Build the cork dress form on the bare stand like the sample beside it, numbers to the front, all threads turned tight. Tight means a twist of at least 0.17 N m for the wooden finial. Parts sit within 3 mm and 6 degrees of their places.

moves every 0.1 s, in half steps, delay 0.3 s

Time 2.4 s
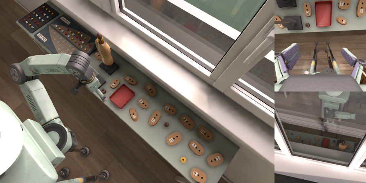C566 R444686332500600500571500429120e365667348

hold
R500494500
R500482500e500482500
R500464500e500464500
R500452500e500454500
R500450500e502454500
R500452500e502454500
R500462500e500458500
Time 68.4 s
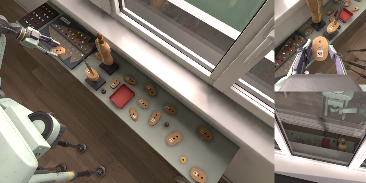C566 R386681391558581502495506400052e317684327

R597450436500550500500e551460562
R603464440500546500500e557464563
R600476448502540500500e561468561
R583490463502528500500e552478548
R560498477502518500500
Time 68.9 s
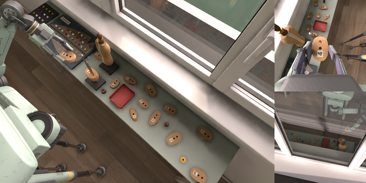C566 R408667374552582477452506412052e326674339

R531502488
hold
hold
hold
hold
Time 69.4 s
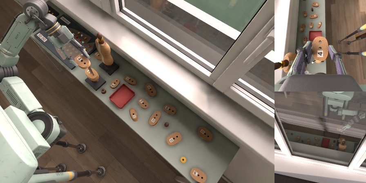C566 R427664365544583467433506426052e338668350

hold
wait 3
R494500522498500502500
R487498543498500504500
R483498557496502506500e519492514
R483500557496500506500e519486512
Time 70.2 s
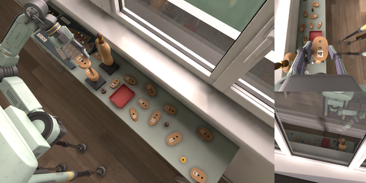C566 R427664365545583467433506426052e337669350

R489510541498500504500e506486500
R492520525e495486492
R495522510e489492489
R500518502
hold
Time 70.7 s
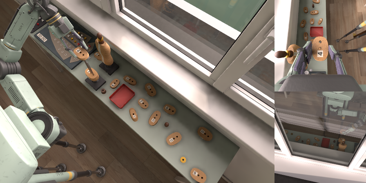C566 R423666378542583463433501426052e342666352

hold
hold
hold
R500512500
R500522500
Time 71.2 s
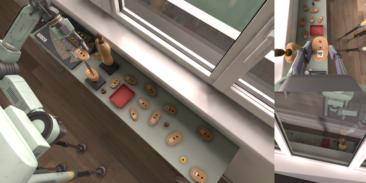C566 R423669379541584464433501426052e340666351

R500516500
R502510500
hold
hold
R502504500
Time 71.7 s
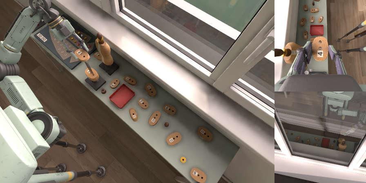C566 R423670379542583464433502426052e339668351

R502498500
hold
R502500500500500500500
R502504500
R502510500
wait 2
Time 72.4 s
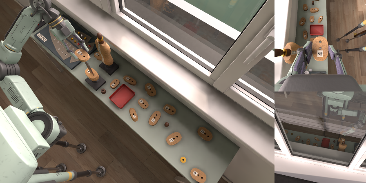C566 R423670379541583464433501426052e340668351

R502504500e500494498
R502498500e500494498
Re502494500
R502500500
R502506500
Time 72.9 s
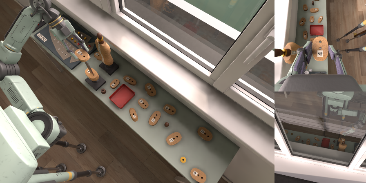C566 R423670379541583463433501426052e340667351

R502510500
R502510500
hold
hold
R502504500502500500500
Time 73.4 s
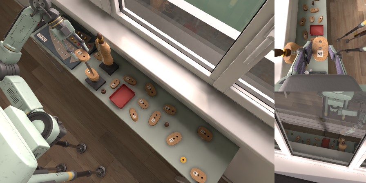C566 R423670379542583464433501426052e339667351

R500498498504500498500
R500498498506500494500
R500500496504500494500
R500506498
R500510498
hold
R502510498
